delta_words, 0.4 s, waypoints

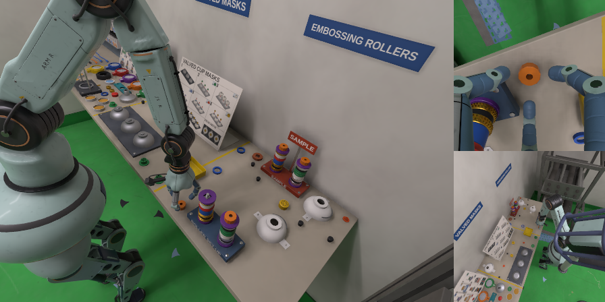R -85 632 474, 1 100 -1, 13 0 99, 55, tips 0 -35 147, 30 18 147, -31 18 147. Base. Camera 678, 7 65 76, 99 -11 0

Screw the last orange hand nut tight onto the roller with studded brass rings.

R right 1 down 27 away 1 tipaway 0 close 1t500501500i500500500m501500500 B500500500
